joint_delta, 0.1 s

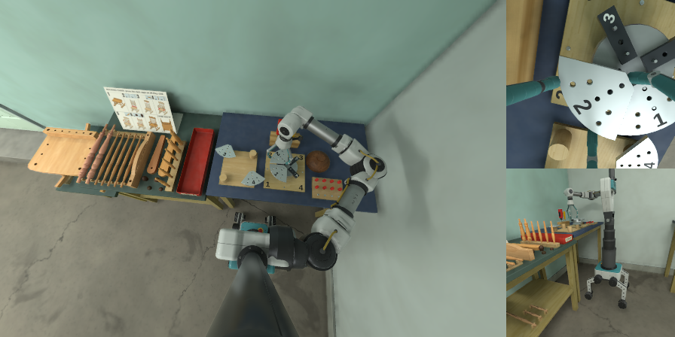R joints 89 39 -84 99 -92 95 74, 506 -105 959, 0 0 -100, -97 26 0, 96, tips 0 -50 199, 52 30 199, -44 29 200. Torso joints 351. Base. Camera 66 -1 1850, 36 4 -93, 11 -99 0

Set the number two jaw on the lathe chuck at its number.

R493500497498494493502484t501512499i473485497m519497498 B500500500
